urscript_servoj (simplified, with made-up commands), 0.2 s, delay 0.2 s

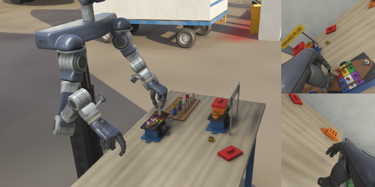R joints 89 25 -51 116 40 -95 -19, 383 -393 1007, 0 0 -100, 100 1 0, 69, tips 15 5 125, 24 88 126, 6 89 126, -10 40 66, -21 39 60. L joints 22 29 -75 121 -3 -107 56, 382 35 997, 0 0 -100, -100 -1 0, 4, tips 15 -33 124, 16 -59 125, 7 -45 63, -10 -43 56, -22 -42 51. Torso joints 667. Base. Camera 992 -1176 1668, -47 79 -40, 87 48 -7
right: servoj([1.5619, 0.4326, -0.8891, 2.0278, 0.6990, -1.6623, -0.3403])
right: rq_move(73)
right: set_thumb([0.015, 0.005, 0.125])
right: set_index([0.024, 0.088, 0.126])
right: set_middle([0.006, 0.089, 0.126])
right: set_ring([-0.010, 0.040, 0.066])
right: set_little([-0.021, 0.039, 0.060])
left: servoj([0.3770, 0.5010, -1.3022, 2.1159, -0.0537, -1.8735, 0.9715])
left: rq_move(244)
left: set_thumb([0.015, -0.033, 0.124])
left: set_index([0.016, -0.059, 0.125])
left: set_middle([0.007, -0.045, 0.063])
left: set_ring([-0.010, -0.043, 0.056])
left: set_little([-0.022, -0.042, 0.051])
set_torso([0.667])
set_base([0.000, 0.000, 0.0000])

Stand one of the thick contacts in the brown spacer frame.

right: rq_move(71)
right: set_index([0.024, 0.089, 0.126])
right: set_little([-0.022, 0.039, 0.060])
left: servoj([0.3993, 0.4824, -1.3223, 2.1109, -0.0686, -1.8535, 0.9657])
left: rq_move(255)
left: set_thumb([0.016, -0.045, 0.120])
left: set_index([0.018, -0.047, 0.121])
left: set_middle([0.007, -0.044, 0.063])
